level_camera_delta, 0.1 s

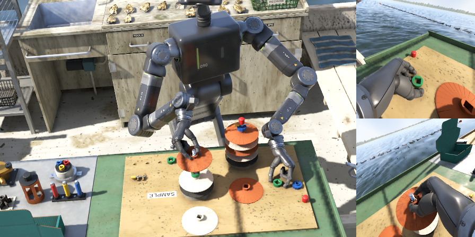R -47 1327 1387, 50 63 -60, -77 2 -63, 15, tips 16 25 125, 15 66 126, 7 44 64, -10 42 58, -22 41 53. L 289 1514 1391, -39 72 -58, -83 0 56, 30, tips 16 -16 125, 15 -78 126, 7 -44 74, -10 -40 66, -21 -39 60. Base. Camera 1538, -5 64 77, 100 8 0

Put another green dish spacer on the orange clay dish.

R500518499500500500486t501508499i501491498m500501500r500500500l501500500 L500502500500499499499t499501500i500501500m500500499r500500500l500500500 B500500500
